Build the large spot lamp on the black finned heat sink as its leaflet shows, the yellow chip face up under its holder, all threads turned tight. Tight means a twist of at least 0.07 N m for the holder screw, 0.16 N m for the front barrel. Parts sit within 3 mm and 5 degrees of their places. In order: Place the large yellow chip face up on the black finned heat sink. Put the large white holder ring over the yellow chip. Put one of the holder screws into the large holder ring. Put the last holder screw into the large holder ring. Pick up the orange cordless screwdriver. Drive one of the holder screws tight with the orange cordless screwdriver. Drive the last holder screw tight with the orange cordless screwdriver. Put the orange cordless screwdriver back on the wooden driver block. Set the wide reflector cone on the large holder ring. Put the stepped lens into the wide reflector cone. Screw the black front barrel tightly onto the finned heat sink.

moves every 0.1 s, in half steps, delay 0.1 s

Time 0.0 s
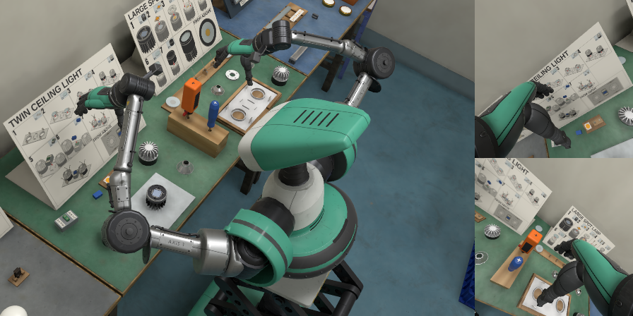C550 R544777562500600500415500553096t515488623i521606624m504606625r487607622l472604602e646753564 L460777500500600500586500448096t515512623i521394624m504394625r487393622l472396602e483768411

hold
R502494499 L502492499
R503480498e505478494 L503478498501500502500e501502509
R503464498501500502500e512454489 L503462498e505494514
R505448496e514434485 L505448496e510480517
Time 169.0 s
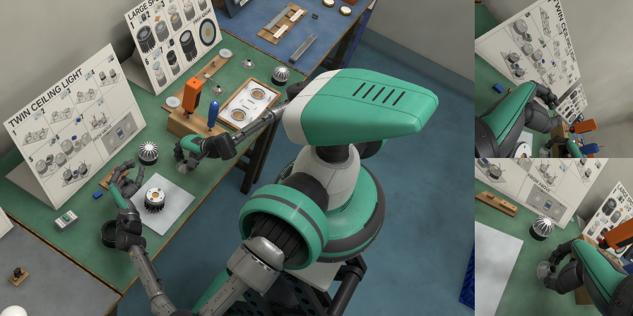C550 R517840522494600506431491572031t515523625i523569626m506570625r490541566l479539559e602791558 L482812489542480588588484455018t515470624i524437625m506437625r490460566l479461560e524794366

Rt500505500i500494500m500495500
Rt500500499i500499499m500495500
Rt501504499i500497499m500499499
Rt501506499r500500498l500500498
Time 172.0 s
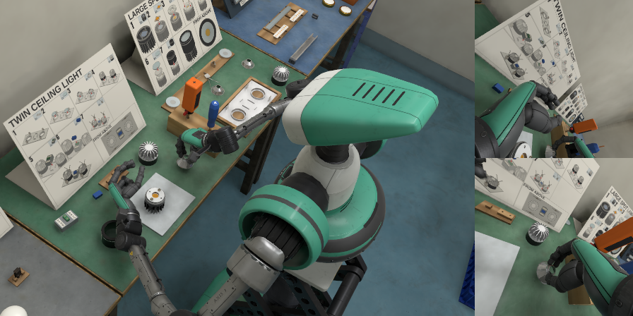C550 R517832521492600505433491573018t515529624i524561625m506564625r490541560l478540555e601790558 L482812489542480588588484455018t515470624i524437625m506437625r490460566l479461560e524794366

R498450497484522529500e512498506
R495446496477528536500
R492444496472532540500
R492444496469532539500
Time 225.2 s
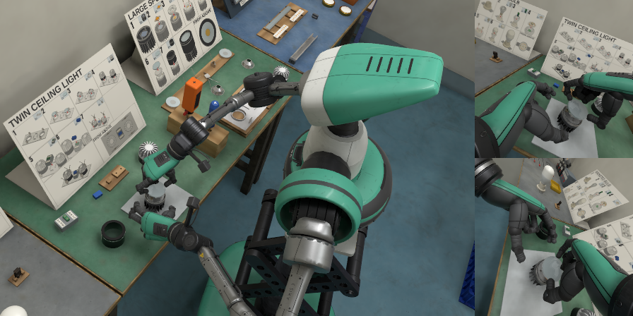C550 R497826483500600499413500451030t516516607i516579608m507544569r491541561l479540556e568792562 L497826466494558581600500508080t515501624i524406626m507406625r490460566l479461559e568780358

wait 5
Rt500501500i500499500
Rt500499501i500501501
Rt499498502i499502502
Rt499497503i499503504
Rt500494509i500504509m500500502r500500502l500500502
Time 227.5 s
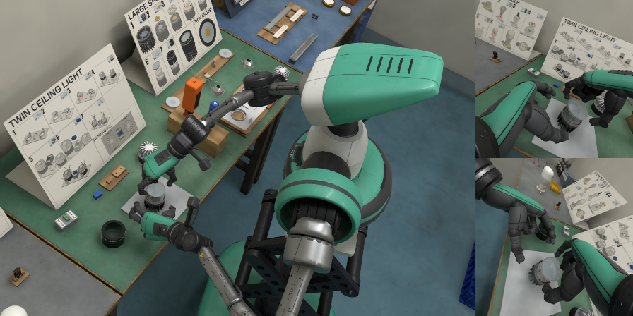C550 R497824483500600499413500451043t515507618i515587619m507543574r490541566l479539560e568791562 L497826466494558581600500508080t515501624i524406626m507406625r490460566l479461559e568780358

R500478500
R500474500
R500468500
R500466500
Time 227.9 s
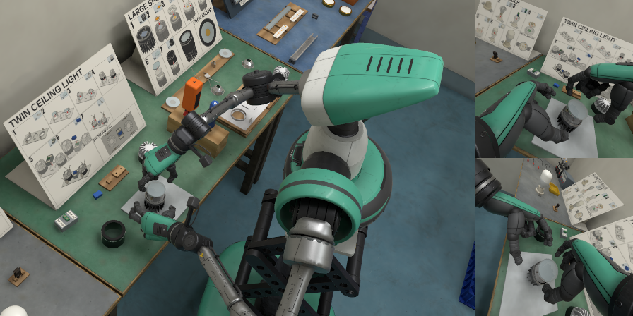C550 R497820483500600499413500451043t515507618i515587619m507543574r490541566l479539560e567790563 L497826466494558581600500508080t515501624i524406626m507406625r490460566l479461559e568780358

R500470500
R502476499
R500484500
R500492500
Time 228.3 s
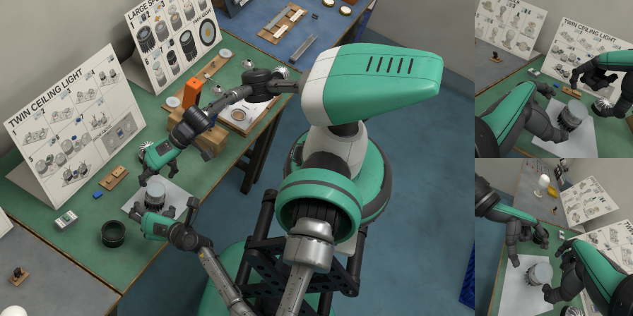C550 R497814483500600499413500451043t515507618i515587619m507543574r490541566l479539560e565788563 L497826466494558581600500508080t515501624i524406626m507406625r490460566l479461559e568780358

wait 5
Rt500499501i500501501m500500502
Rt501495503i502505504m499501512
Rt502489505i505512506m498513534
Rt499485504i505516503m499544546
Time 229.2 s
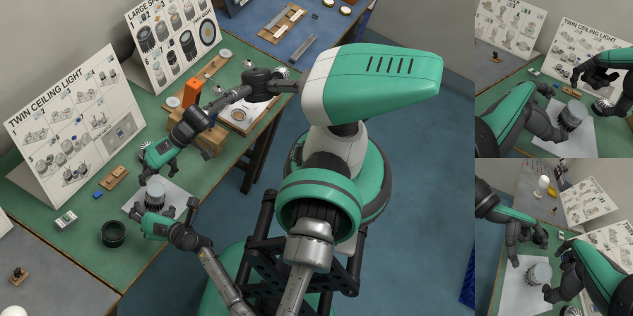C550 R497814483500600499413500451045t515506619i515589621m506543578r490541566l479539560e565788562 L497826466494558581600500508080t515501624i524406626m507406625r490460566l479461559e568780358

Rt499487502i506509502m501557536
Rt502493500i505505500m502546516
Rt500496500i503502500m501525502
Rm500509499
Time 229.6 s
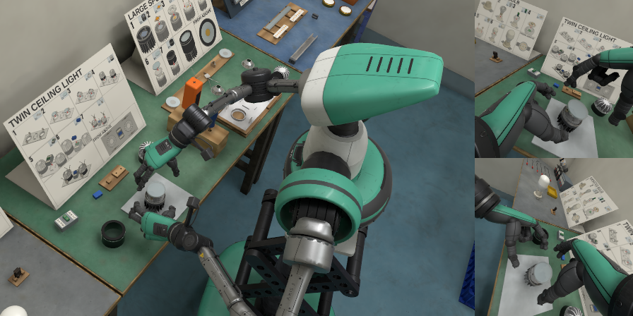C550 R497814483500600499413500451096t515489623i523604625m506597626r490541566l479539560e565788562 L497826466494558581600500508080t515501624i524406626m507406625r490460566l479461559e568780358

hold
hold
R501502504494504502500t500510502i500494501m500495500 L496490495492502503500t500502500i500498500m500497500
R503502509487510505500t500512501i500489501m500489500 L489480493481506507500
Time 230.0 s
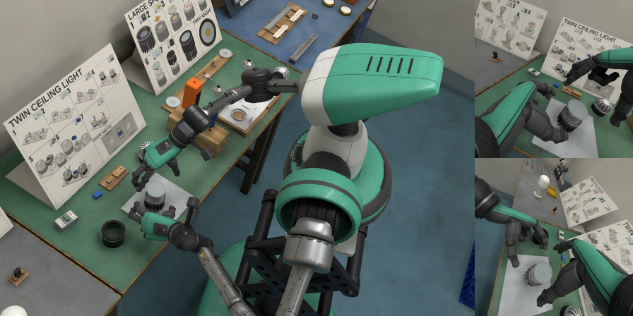C550 R497814483500600499413500451096t515487623i524605624m506606625r490541566l479539560e565788562 L497826466494558581600500508080t515501624i524406626m507406625r490460566l479461559e568780358

R508506516477520506500t500504501i500497501m500496500e539520531 L472470493467512510500i500498500
R510508522469528507500t500503501i500498500m500496500r500500498l500500498 L455468493454516513500
R512512527463534509500t500502500i500497500m500496500r500500501l500499500 L436472494446520515500
R513512529460538508500i500497499l500500501 L428480501443524514500
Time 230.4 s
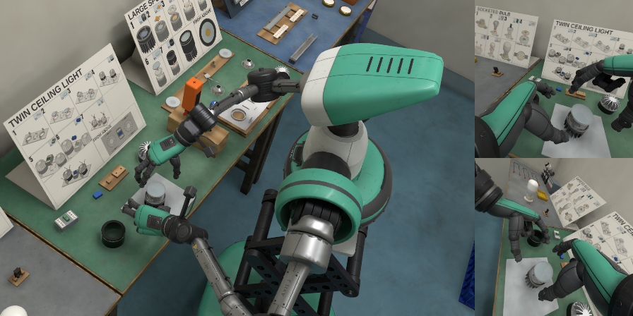C550 R498815485495599485407490464088t515496625i524599626m506599625r490541565l479539559e572792568 L492822464495573568600507500084t515503624i524404626m507403625r490460566l479461559e560773358

R513514529457538505500t500500499m500499500 L424486502442528511500
R512514527454536502500t500502500i500499500m500497500r500500499l500500499 L427490497441528509500
R512516527453534500500t500499500i500499500m500499500r500499500l501500500 L434496482443530506500
R512516527452534498500t500501500 L446504469446528503500
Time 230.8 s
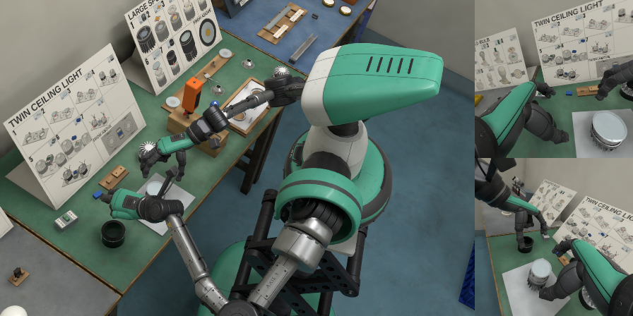C550 R500817490483590459402479494081t515499624i523595625m506595625r490541566l478539560e589800572 L477820463498594535597511477085t515503624i524404626m507403625r490460566l479461559e547777367

R512516527452532496500m500501500 L466512459456524501500
R512516527451530494500 L489520457468518499500
R511518526452528492500 L505522462481510501500
R510520522454524491500t500499500 L514518474492504501500
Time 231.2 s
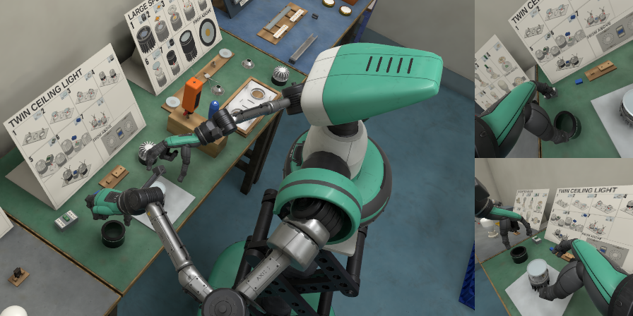C550 R502820495473572436404484523079t515500625i523594625m506594625r490540566l479539560e605806572 L470823455500600504591501458085t515503624i524404626m507403625r490460566l479461559e541776372

R505526513462518490500e543516484
R501530504472514493500e528514483 L505504496
R496528495483508495500e515512482 L500500500
R497524492e505510485
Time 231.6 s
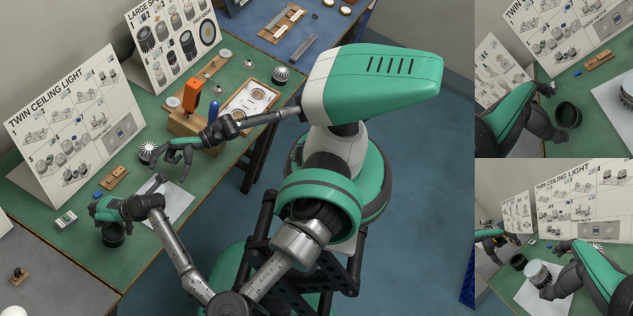C550 R504824497467555423408498539080t515499624i523594625m506594625r490540566l479539560e614810569 L472825451500600500590500457085t515503624i524404626m507403625r490460566l479461559e543775370

R498512494
hold
hold
hold
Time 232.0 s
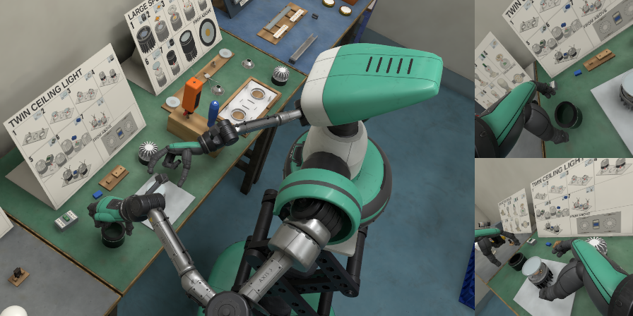C550 R503827496466553422408500540080t515499624i523594625m506594625r490540566l479539560e615811567 L471825451500600500590500457085t515503624i524404626m507403625r490460566l479461559e542775370

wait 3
R496508489 L501508502
R489518476 L501518502
R484530461 L503532501
R480538452 L503538501
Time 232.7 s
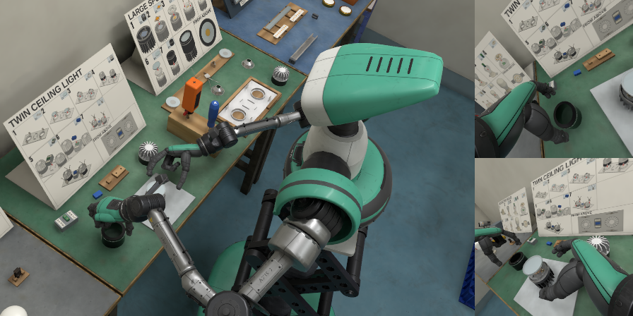C550 R502829494466553422408500540080t515499624i523594625m506594625r490540566l479539560e614812565 L472827451500600500590500457085t515503624i524404626m507403625r490460566l479461559e543776370

R480536452 L503540503
R483528459 L501534502
R488520473 L501526502
R493514481 L500516500
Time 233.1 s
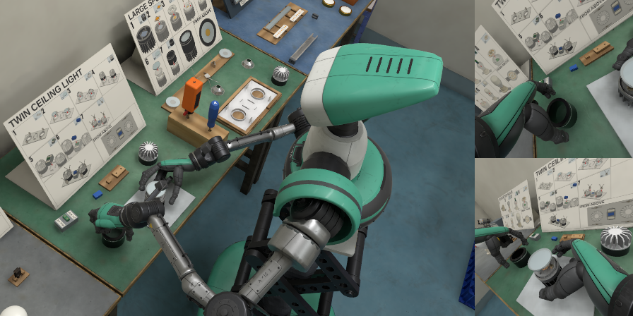C550 R498836484466553422408500539080t515499624i523594625m506594625r490540566l479539560e611817555 L472835452500600500590500457085t515503624i524404626m507403625r490460566l479461559e543778371

L500506500
L500502500
R500500500
hold
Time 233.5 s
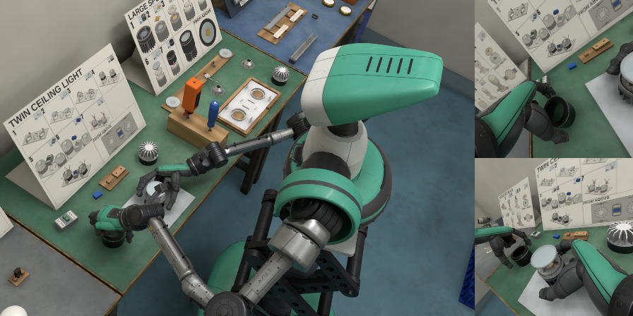C550 R497838482466553422408500539080t515499624i523594625m506594625r490540566l479539560e610818552 L472837452500600500590500457085t515503624i524404626m507403625r490460566l479461559e543779371

Rt500502500i500497500m500497500 Lt500497500i500502500m500503500
Rt500505500i500495500m500495500 Lt500495500i500504500m500505500
Ri500495500m500495500 Lt500495500i500504500
Rt500504500i500495500m500495500 Lt500495500i500504500m500505500
Rt500504500i500495500m500495500 Lt500495500i500504500m500505500
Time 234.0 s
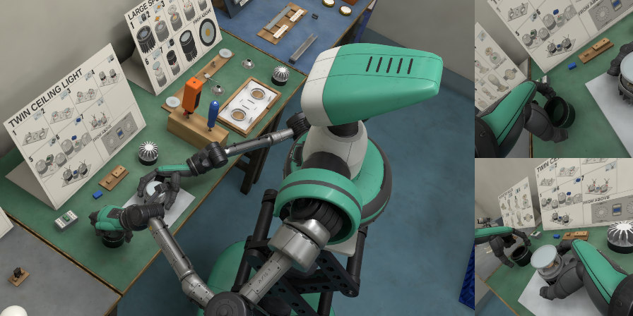C550 R497838482466553422408500540072t515503625i523590625m506590625r490540566l479539560e610818552 L472837452500600500590500457076t515498624i524407626m507408625r490460566l479461559e543779371

Rt500504500i500495500m500495500 Lt500495500i500504500m500505500
Rt500504500i500495500m500495500 Lt500495500i500504500m500505500
Rt500504500i500495500m500495500 Lt500495500i500504500m500505500
Rt500504500i500495500m500495500 Lt500496500i500504500m500505500
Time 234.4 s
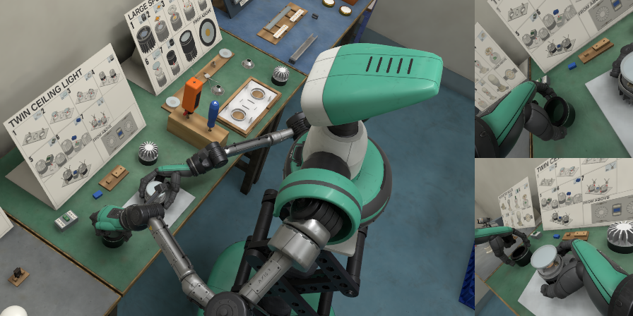C550 R497838482466553422408500540062t515507625i523584625m506584625r490540566l479539560e610818552 L472837452500600500590500457065t515493624i524412626m507414625r490460566l479461559e543779371

Rt500504500i500495500m501500500 Lt500501500i500505500m499500500
Rt500504500i500495500m500501500 Li500505500
Rt500503500i500499500m500498500 Lt500498500i500499500m500501500
Rt500510499i500496499m500494499r500501498l500500498 Lt501489500i500502500m500505499r500499499l500500499
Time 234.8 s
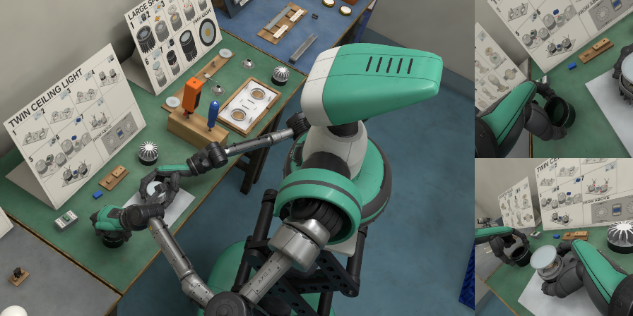C550 R497838482466553422408500540055t515511625i524579625m506582625r490540566l479539560e610818552 L472837452500600500590500457062t515493624i524417626m506415625r490460566l479461559e543779371

Rt501518498i499492499m500490498r500500497l500500497 Lt501481499i499506500m500509499r500500497l500500497
Rt501520498i499490499m500490498 Lt501478498i499510499m500510498
Rt502521497i499488499m500488498r500500497l501500497 Lm500511498r500500497l501500497
Rr500500497 Lt501479497i499511499m500512498r500500497l501499498
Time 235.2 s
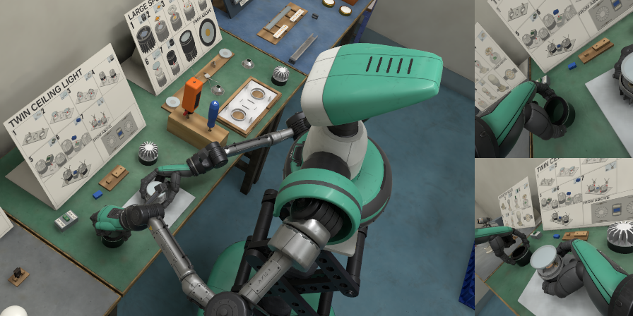C550 R497838482466553422408500539052t515513624i523578625m506580625r490540563l479539557e610818552 L472837452500600500590500457058t515490625i524417625m506416625r490460563l479461556e543779371

Rr500500497l501501498 Lr500500497l501499498
Rr500500497l500501498 Lm500511498r500500497l500500498
Rt502526496i499487498m499487497l500500498 L500496500t501474496i499512499m500513498r500500497l500500498
R500502500t503538490i499480496m499481495r500501498l500500498 L502488499t502461490i498519497m500520495r500499498
R500504500t504541488i498478495m499479494r500501498l500501498 L502474499t503458489i498521497m500521495l500499498
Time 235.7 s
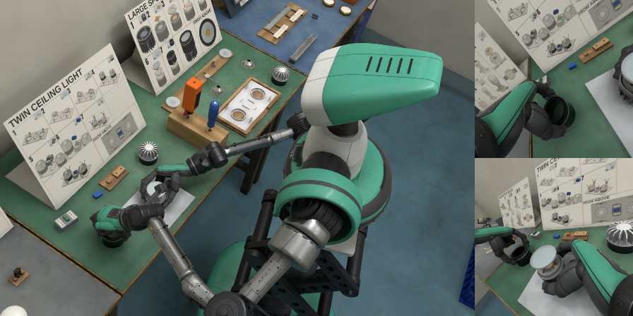C550 R497838482466553422408500540051t515513624i523578626m507580625r490540559l479540554e610818552 L472837452500600500590500457058t515490624i524417625m506417625r491460559l479460553e543779371

Rt504543487i498477495m499478494 L500452500t503458488i498522496m500523494r499499499
Rr500501498 L499434504500498500500r499499499
Rm499478493l500501499 L504422518500492500500t504458488l500499499e482480504
L512418534500486500500
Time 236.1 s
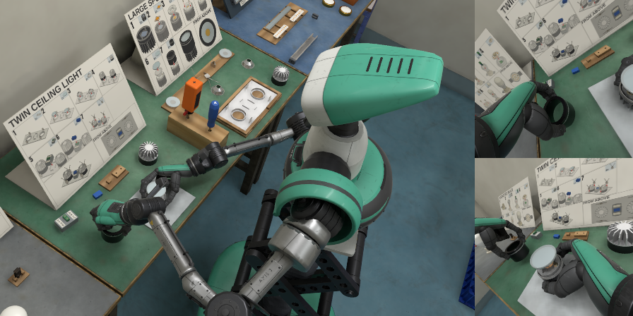C550 R497838482466553422408499539050t516514625i524578626m506580625r490541557l478541552e610818552 L472828452500600500590500457057t515489624i524417625m506417625r490459557l479459552e543777370

Rr500502499 L521422552499478498500r500499499
L530434564499472498500
L544454569500470500500
L557474569500470500500
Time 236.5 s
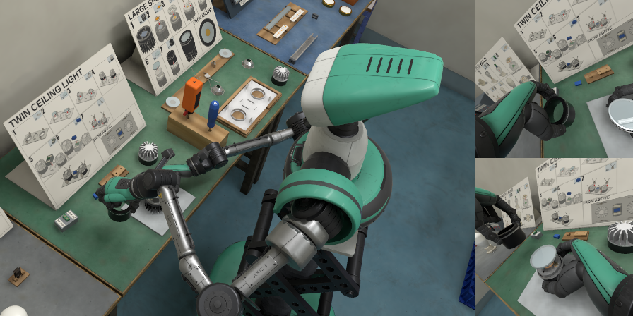C550 R497838482466553422408499539050t516514625i524578626m506580625r490543556l478542551e610818552 L476813461500600501596500471057t515489624i524417625m506417625r490458556l478458551e536777377

L567492567500472500500
L570500564499472498500
L567508556497474499500
L556510550497478499500
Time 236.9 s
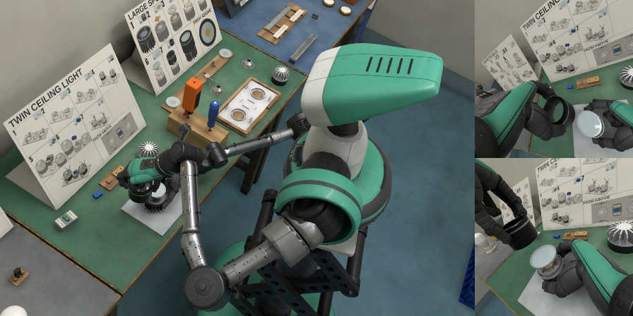C550 R497838482466553422408499539050t516514625i524577626m506579625r490543556l478542551e610818552 L489810474500600501600500491057t515489624i524417625m506417625r490458556l478458551e530783390

L540512534500486500500
L522510520500492500500e496506523
L512508509
L503502503
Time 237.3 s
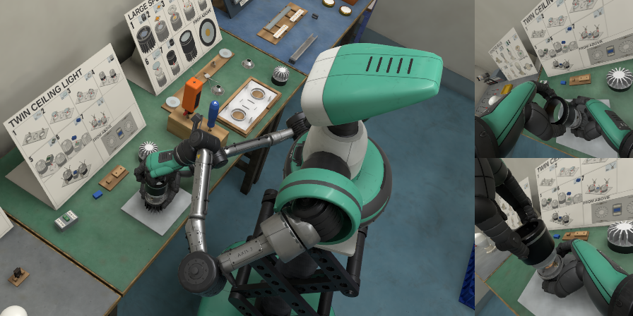C550 R497838482466553422408499539050t516514625i524577626m506579625r490543556l478542551e610818552 L498812482500600500600500503057t515489624i524417625m506417625r490458556l478458551e529787399

L500500500499500498500
hold
hold
hold
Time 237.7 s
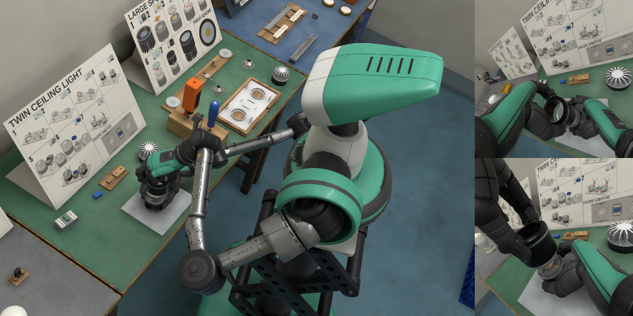C550 R497838482466553422408499539050t516514625i524577626m506579625r490543556l478542551e610818552 L498812482500600500600500503057t515489624i524417625m506417625r490458556l478458551e528787400

hold
L500506500
L498512501
L498516501
L500518500t505457488r500499499
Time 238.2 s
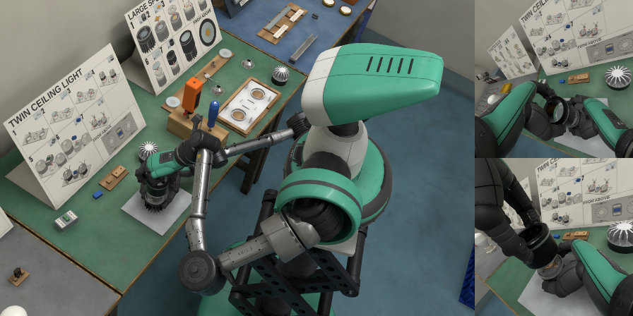C550 R497838482466553422408499539050t516514625i524577626m506579625r490543556l478542551e610818552 L498813482500600500600500503057t515489624i524417625m506417625r490458556l478458551e529787400

L500524500
L500528500
L500528500
L500524500
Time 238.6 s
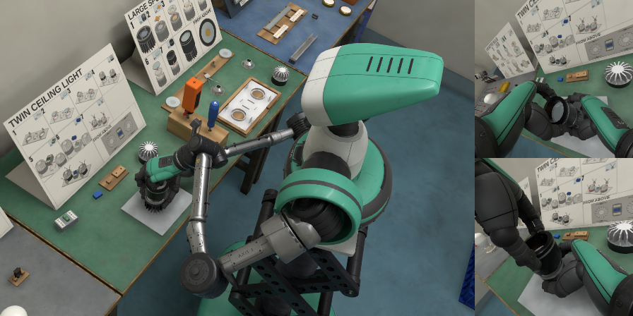C550 R497838482466553422408499539050t516514625i524577626m506579625r490543556l478542551e610818552 L498819482500600500600500503057t516489625i524417625m506417625r490457556l478458551e530789399

L500514500
hold
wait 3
Rt502542487i497477494m500478494 L500504500t503463491i497519498m500519496
L500508500t503467493i497517498m500517497
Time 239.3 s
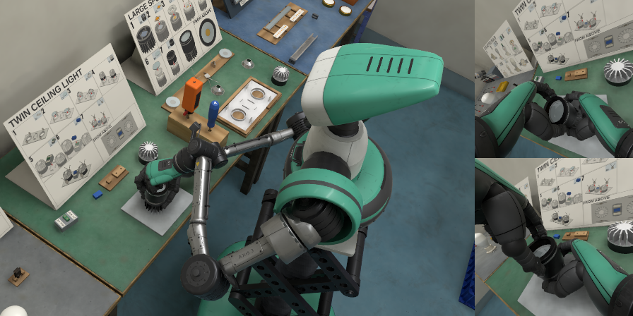C550 R497838482466553422408499539050t516514625i524577626m506579625r490543556l478542551e610818552 L498821482500600500600500503057t516489625i524417625m506417625r490457556l478458551e531790399

L500512500t503470494i498516498m500516497
L500510500t502472495i498515498m500515497
L500510500t501474496i499514499m500514497
L500510500t501475496i498513499
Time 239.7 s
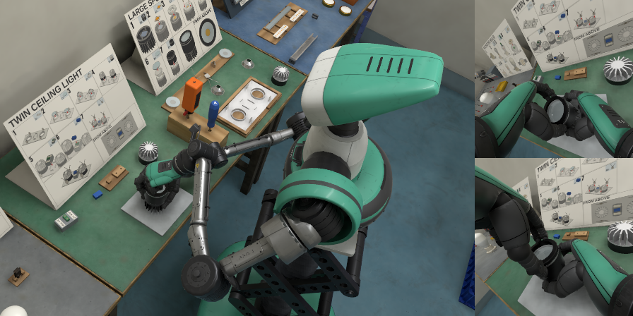C550 R497838482466553422408499539050t515514625i523578626m506579625r490543556l478542551e610818552 L498823482500600500600500503057t517489624i524417625m506417625r490457556l478458551e531790398

Lt501476496m500513497
hold
Lt500477497i499512499m500512498
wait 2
L500502500500542500500
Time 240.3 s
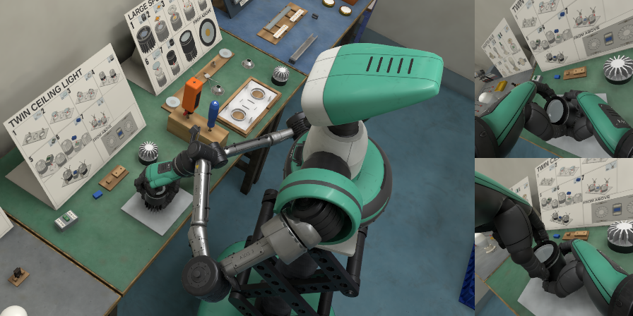C550 R497838482466553422408500539048t515515624i523577625m506578625r490543556l478542551e610818552 L498824482500600500600500503058t516490624i524417625m506417625r490457556l478458551e532791398

L500502500500582500500t499477497e510460424
L501500497500604500500
L501500497500606500500
L502500499502608499500
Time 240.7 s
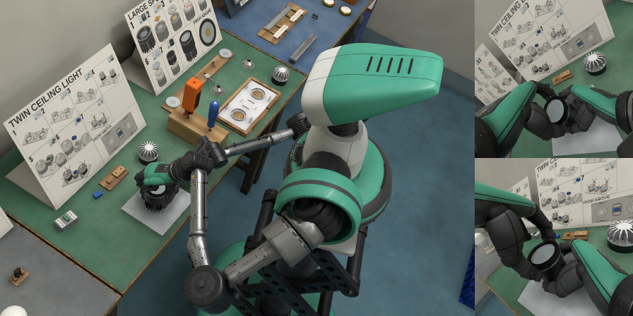C550 R497838482466553422408500540048t516515624i523577625m506578625r490543556l478542551e610818552 L498825482500600499591500459058t517490624i524417625m506417625r490457556l478458551e533785387

L502500499502608499500
L501498497502604499500
L499500498502602499500
L499500498500604500500
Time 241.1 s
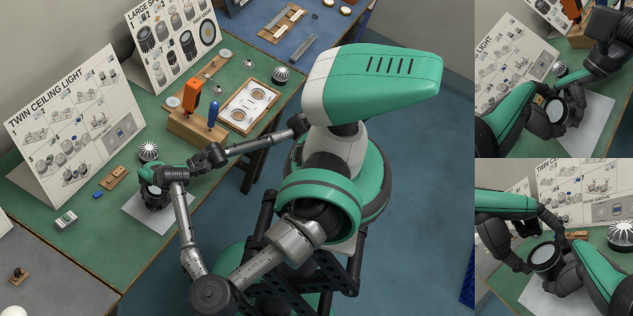C550 R497838482466553422408500540048t516515624i523577625m506578625r490543556l478542551e610818552 L498825482500600499539499408058t515489624i523417625m505416625r490457556l478458551e534777380

Rt502541487m500481494 L499498498500606500500
L500498500499608498500
L500500500499608498500
R501500502500500500500 L500500500500608500500
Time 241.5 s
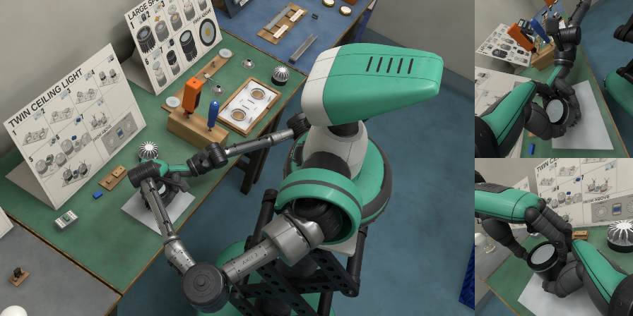C550 R497838482466553422408500540048t516515624i523577625m507578625r490543556l478542551e610818552 L498825482500600500468500405058t515489624i523416625m505417626r490457556l478458551e529777388

L500498500500602500500e461490587
L500498500500568500500t499479497m501513498
L500498500498530501500
L502498499498506501500
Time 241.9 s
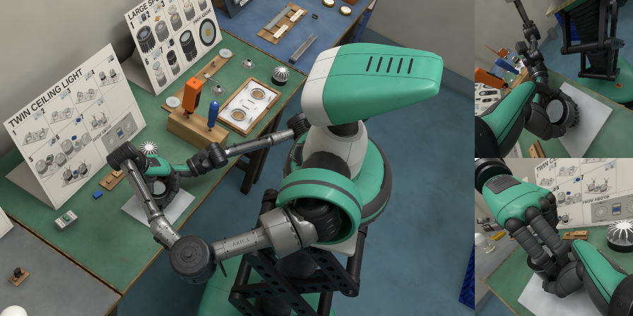C550 R497838482466553422408500540048t516515624i523577625m507578625r490543556l478542551e610818552 L498825482500600501416500445058t515489624i523417625m505417626r490457556l478458551e522776403

hold
Lt500482498i499509499m501510498
Lt500493500i500503500m501504500
Lt500501500i500499500m500499500
L499500498t500501500i500499500
Lt500501500i500498500m500498500
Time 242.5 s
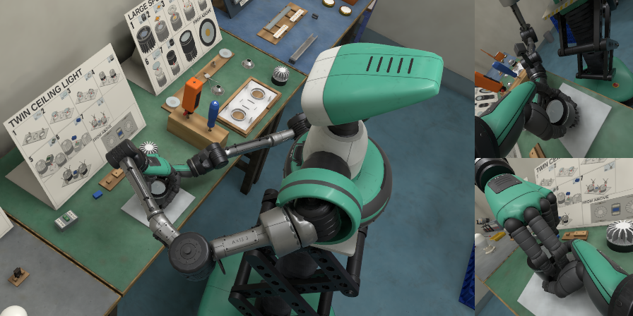C550 R497838482465553422408499540048t516515624i523577625m507578625r490543556l478542551e610818551 L498824482500600500415500447061t515491624i524416625m505416626r490457556l478458551e521776404

Lt500502500i500498500m500497500
Lt500505500i500495500m501494500r500500501l500500501
Li500495500m502493499r500502504l500502504
Li500497500m502493499r500501504l500501503
Lm503493499r500502506l501502505
